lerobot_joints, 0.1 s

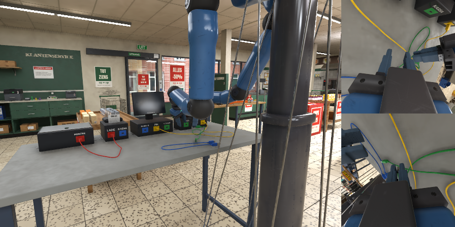R joints -9 22 69 32 -111 -30, 466 -43 70, -42 43 -80, 57 -56 -60, 9. L joints -12 -6 110 20 -78 18, 469 55 99, 34 -42 -84, 1 -89 45, 32. Torso joints 803. Base. Camera -466 649 320, 87 -48 -15, -48 -87 -1
{"right_j1.pos": -9.1, "right_j2.pos": 21.7, "right_j3.pos": 68.6, "right_j4.pos": 31.6, "right_j5.pos": -110.8, "right_j6.pos": -30.0, "right_grip.pos": 9, "left_j1.pos": -12.1, "left_j2.pos": -5.5, "left_j3.pos": 110.1, "left_j4.pos": 20.3, "left_j5.pos": -78.4, "left_j6.pos": 17.8, "left_grip.pos": 34, "t1.pos": 803.3, "forward.pos": 0.0, "left.pos": 0.0, "turn_left.pos": 0.0}

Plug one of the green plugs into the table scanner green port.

{"right_j1.pos": -5.7, "right_j2.pos": 21.5, "right_j3.pos": 67.8, "right_j4.pos": 35.8, "right_j5.pos": -109.0, "right_j6.pos": -25.3, "right_grip.pos": 0, "left_j1.pos": -14.8, "left_j2.pos": -4.6, "left_j3.pos": 108.8, "left_j4.pos": 20.6, "left_j5.pos": -76.8, "left_j6.pos": 20.6, "left_grip.pos": 34, "t1.pos": 803.3, "forward.pos": 0.2, "left.pos": 0.0, "turn_left.pos": 0.0}
